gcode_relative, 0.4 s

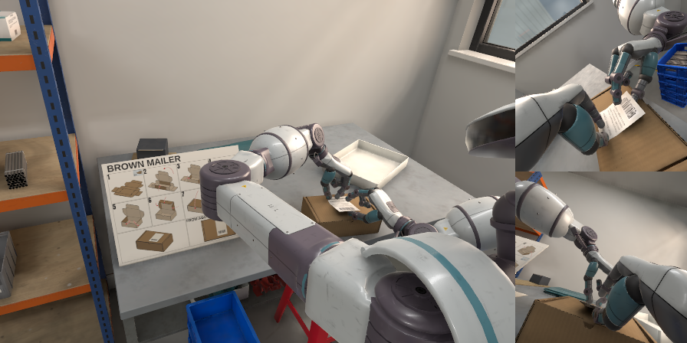R 698 -125 106, 76 38 -53, 58 -3 82, 14, tips 21 32 153, 23 79 154, 9 55 89. L 784 -106 93, -1 -1 -100, 8 100 -1, 1, tips 22 -42 152, 24 -71 153, 9 -54 90. Base. Camera -144 512 800, 81 -29 -51, -30 -95 6

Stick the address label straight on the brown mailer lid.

T1 G91 G1 X-31.6 Y-4.0 Z6.2 A0.0 B0.0 C0.0 S12.0
T1 M100 (thumb) -0.2 4.2 0.2
T1 M100 (middle) 0.0 -0.1 2.1
T2 G91 G1 X-8.8 Y0.4 Z14.8 A0.0 B0.0 C0.0 S11.9
T2 M100 (thumb) -1.2 12.1 2.9
T2 M100 (index) -1.9 -12.7 3.5
T2 M100 (middle) 0.0 0.2 2.6
